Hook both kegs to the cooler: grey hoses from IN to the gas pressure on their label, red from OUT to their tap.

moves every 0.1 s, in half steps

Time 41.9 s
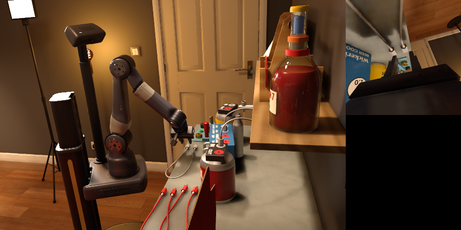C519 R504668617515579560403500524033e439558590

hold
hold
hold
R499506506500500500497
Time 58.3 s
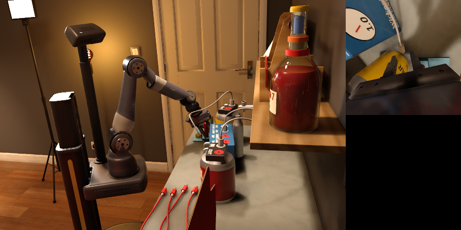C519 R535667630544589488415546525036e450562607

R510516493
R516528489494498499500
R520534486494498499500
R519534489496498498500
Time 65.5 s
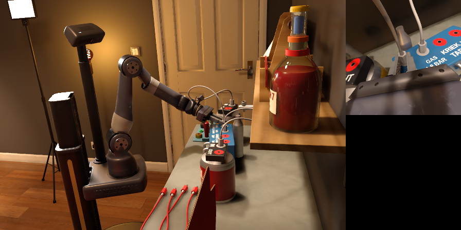C519 R552641604584538461458500409018e446560603

R503546498
R502542496
hold
hold
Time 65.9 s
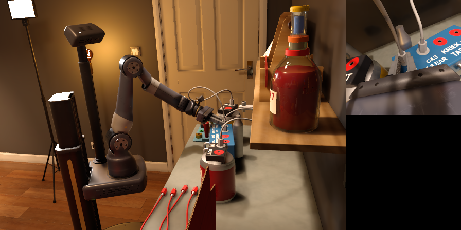C519 R552641604584537461458500409018e447560604

R502528496
R502516496
R502506496
R502498496
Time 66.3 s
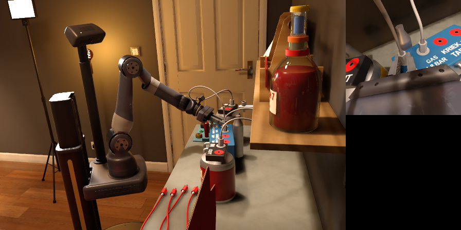C519 R552641604583540462458500409018e446560603

hold
hold
hold
R499500498500500500500
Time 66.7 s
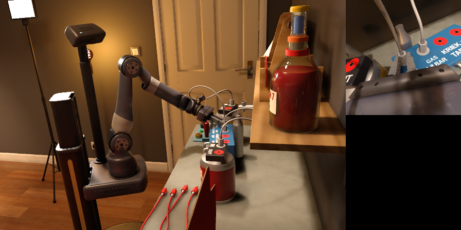C519 R552641604583540462458500409018e445560603

hold
hold
hold
R499500498500500500515
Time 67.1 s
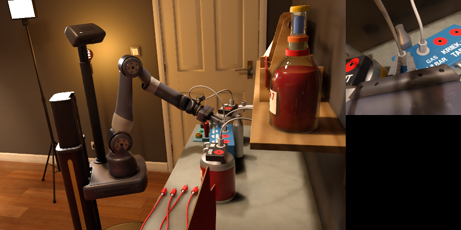C519 R552641604583540462458500409018e446560603

hold
hold
hold
hold
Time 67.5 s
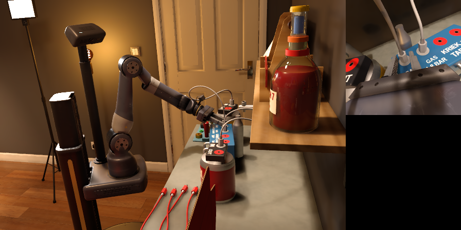C519 R552641604583540462458500409033e446560603

R494494502501500502500
R483486504
R462476509501498502500
R441470510502496503500
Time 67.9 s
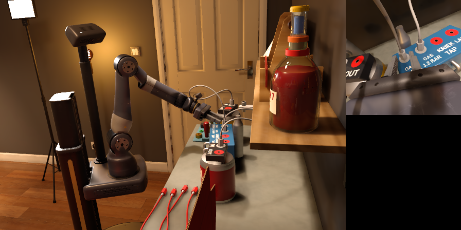C519 R546637606583542463459500409033e441559601

R426476486503492508500
R421492453505488511500
R420504431512490514500
R426510425519494513500
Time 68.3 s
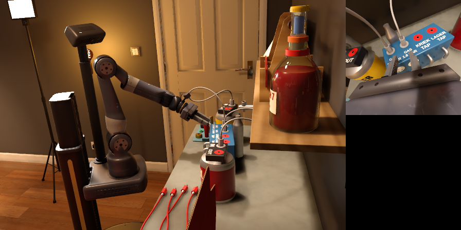C519 R530636596581551472466503406033e419557592

R440514432528504512500
R457516445534514510500
R470518457534520510500
R475518461532522511500
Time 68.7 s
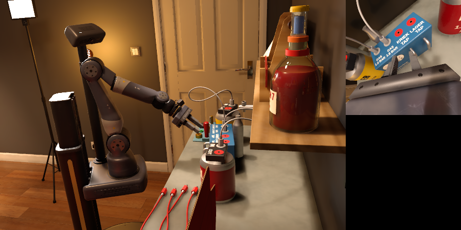C519 R520639584575563478456523413033e405558592

R475518461531524510500
R474518460530526511500
R471520455531528513500
R467524450534530513500
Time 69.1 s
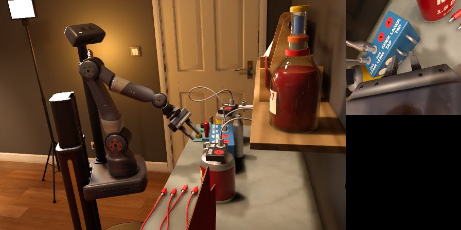C519 R514643575565574480437537431033e404558595

R460528440536534516500
R455532429538538520500
R451536422538542520500
R447538417537544521500
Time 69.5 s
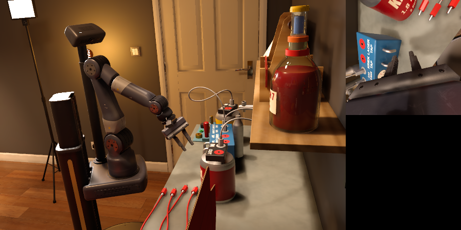C519 R504650560549586487416542464033e409558599

R445540414532542521500
R442538411532542524500
R444534413533538523500
R442530414535534522500
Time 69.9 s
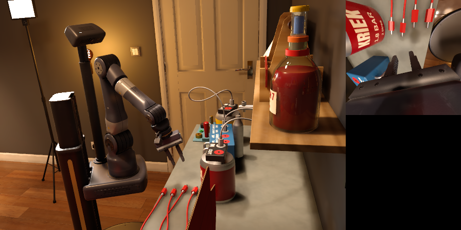C519 R493658541532595498405532500033e422556594

R441524412540530523500
R442518414545524522500
R444512417548518520500
R445506421550514516500
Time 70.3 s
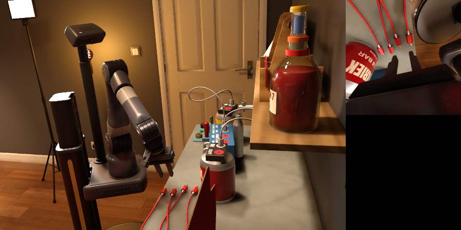C519 R480661523519594528404513524033e434560573

R455510436548510513500
R464518452542506512500
R480524478526504509500
R493524500511502505500
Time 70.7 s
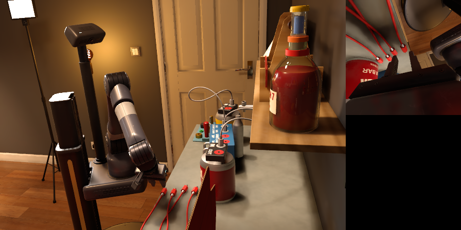C519 R474665514515585551405499530033e439569551

R500514510
hold
hold
R500500500
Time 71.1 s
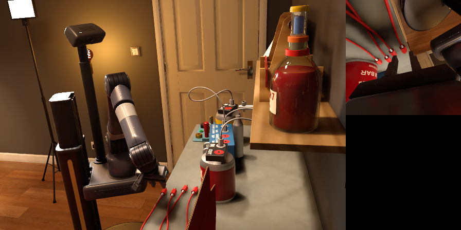C519 R474666515515585551405499530033e439569550

hold
hold
hold
hold
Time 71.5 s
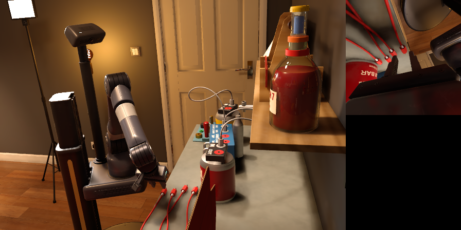C519 R474666515515585551405499530033e439569550

hold
R501500502
hold
hold
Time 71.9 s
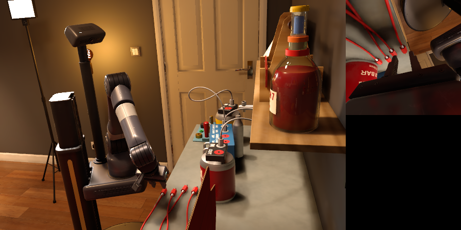C519 R474666515515585551405499530033e439569550

R501508509500500500497
R504520517
R508532526
R510540532
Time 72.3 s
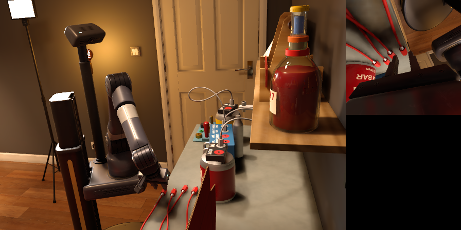C519 R476671519515585551405499530030e440569550

R509542530
R507538524
R505528518
R505520514
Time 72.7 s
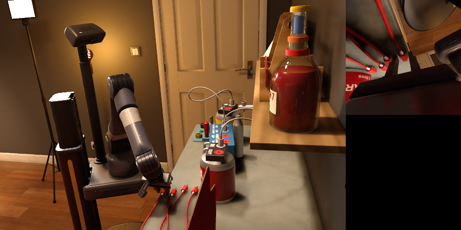C519 R477679524515585551405499530030e442570549

R503510508
hold
hold
hold
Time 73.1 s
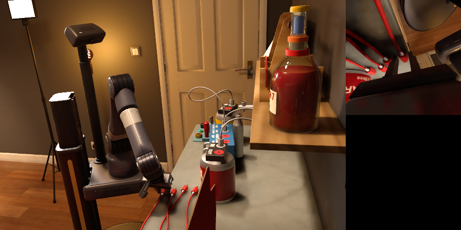C519 R477680525515585551405499530030e443570549

R498500501500500500470
hold
hold
hold
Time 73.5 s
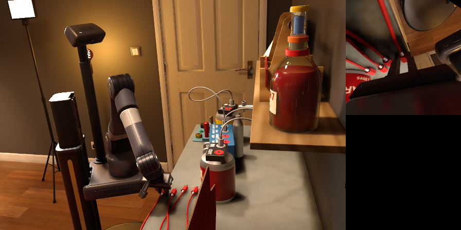C519 R477680525515585551405499530020e443570549

hold
hold
R500488500
R498472497499498498500
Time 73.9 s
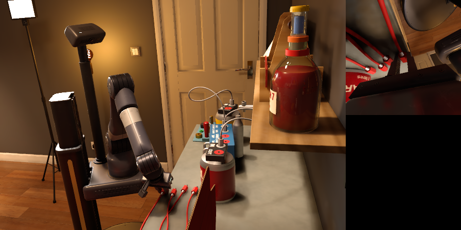C519 R477678524515585551405499530020e442570550

R495446496493492497500
R490428497489484495500
R486422505480466492500
R482424510472450488500
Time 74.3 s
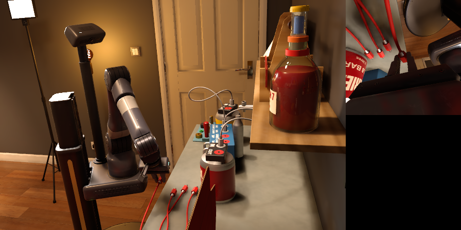C519 R475663524510590543401506511020e438564560

R486432515470440485500
R493442515471436483500
R501452516477434482500
R510460518481432479500
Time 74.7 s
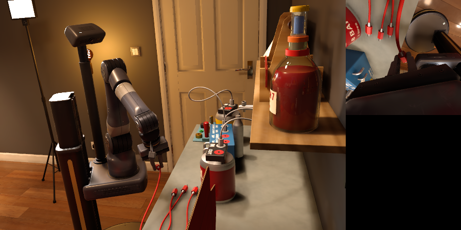C519 R474651528507596528410518461020e432559576

R514468517482432478500
R518472519482432478500
R521474519485430479500
R523476518485430479500
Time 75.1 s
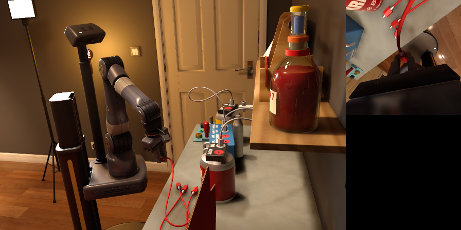C519 R478645532510597520445523420020e428557584

R524478517482432478500
R525480519482430478500
R529482521482430478500
R533482523482432478500
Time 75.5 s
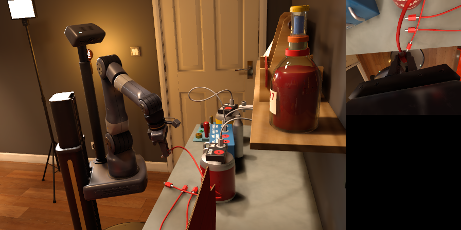C519 R484641536518597514497515401020e425557590

R538480527480434478500
R549476532477436474500
R563474541478444469500
R574474550480452465500
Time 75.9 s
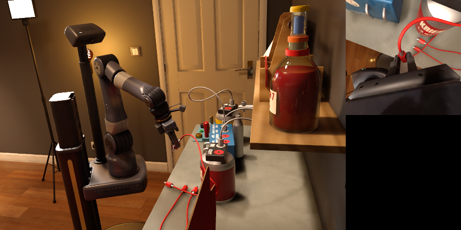C519 R496636544533594509541495409020e420557595

R585474555485470461500
R589476557494488460500
R593478559505504462500
R592482558514516464500
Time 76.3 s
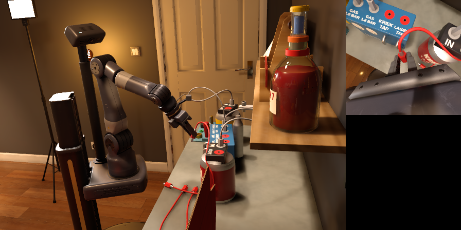C519 R515632556556582509543480412020e417557597

R595482558522524462500
R593482559528526463500
R592484558532524465500
R589488555532522465500
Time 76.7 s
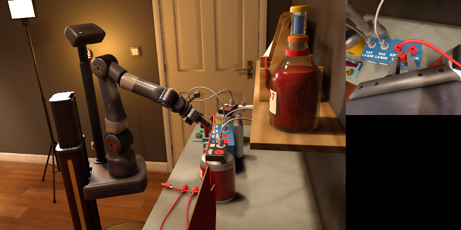C519 R535628569577562512522490403020e419557595

R581498543525518473500
R567508533519512482500
R548514520512506489500
R527516508
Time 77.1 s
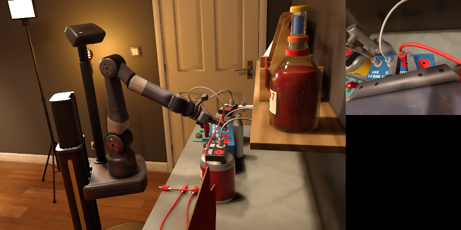C519 R548630575585552512514500401020e428557591

R512510504
R504502502
hold
hold
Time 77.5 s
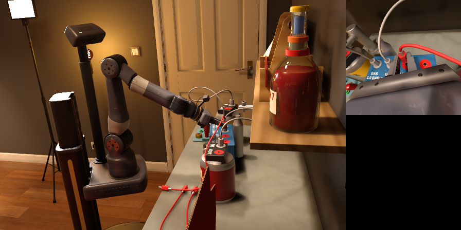C519 R549631575585551512514500401020e430557591

hold
hold
hold
R504512502
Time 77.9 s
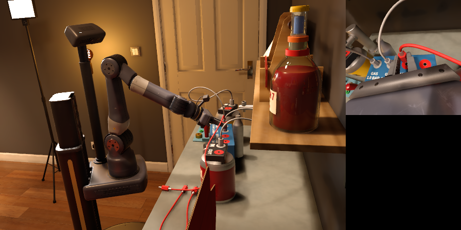C519 R549631575585551512514500401020e430557591

R505524504498498501500
R504526502
R500522500498500501500
R500520500
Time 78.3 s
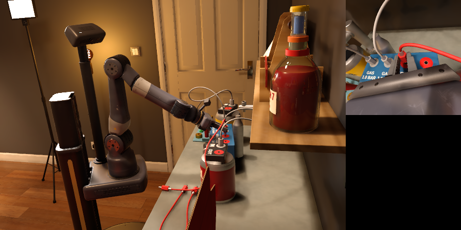C519 R549637575585552512514500401020e433557590

R500518500
R500518500
R502522499
R502518499
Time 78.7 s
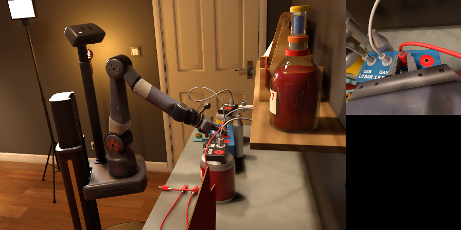C519 R549640575585552512514500401020e436558589

R502512499
hold
hold
R503516500
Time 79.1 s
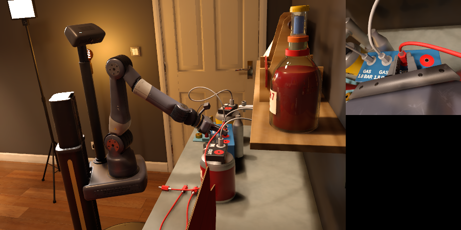C519 R549640575585551512514500401020e436558589

R503524500500500503500
R503532500
R504538499
R504536499
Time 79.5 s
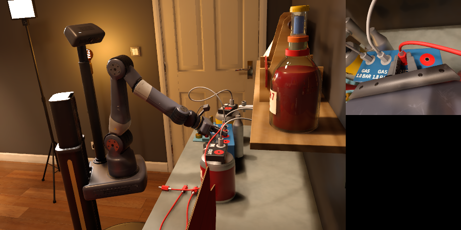C519 R549641575586550512514500401020e438558588

R504540499
R504542499
hold
hold
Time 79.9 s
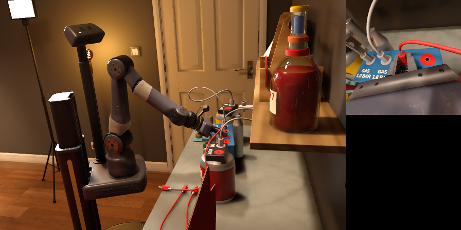C519 R549641575587548513514500401020e438558588

R503528500
R503516500
R503506500
R503500500
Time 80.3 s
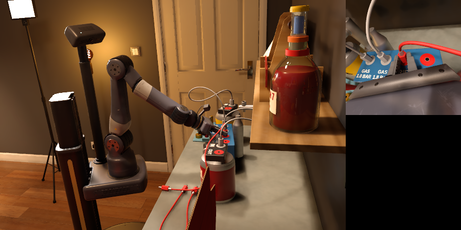C519 R549641576585551512514500401020e437558588

R503498500
hold
hold
R500500500500500500500
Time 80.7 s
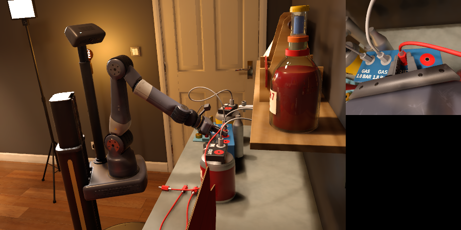C519 R549641576585552512514500401020e437558589

hold
hold
hold
R500500500500500500500
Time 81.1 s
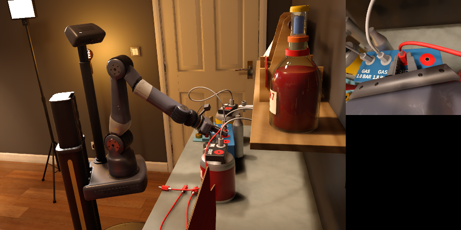C519 R549641576585552512514500401020e437558588

hold
hold
hold
R500500500500500500513
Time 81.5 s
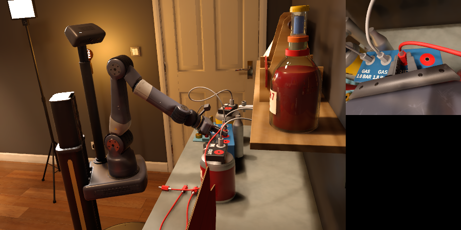C519 R549641576585551512514500401020e437558588

hold
hold
hold
hold
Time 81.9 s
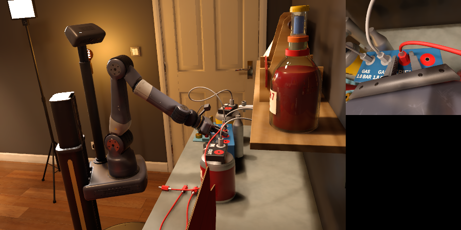C519 R549641576585551512514500401033e437558588

R494494499
R489488498498498501500
R472478495498500504500
R454470491
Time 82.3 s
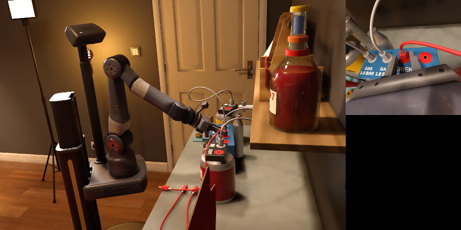C519 R545638575584553512514500401033e433557590

R448472488503504508500
R451484483508510514500
R461496479510514518500
R465504478511516519500
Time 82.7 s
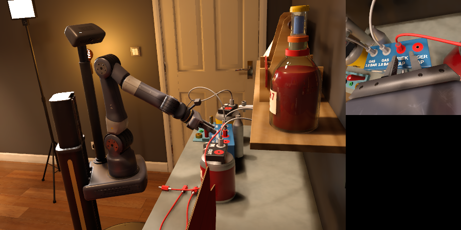C519 R535635571579561509506506400033e422556593

R467506477510520522500
R463506475512522524500
R456508472514526527500
R451508471516530530500
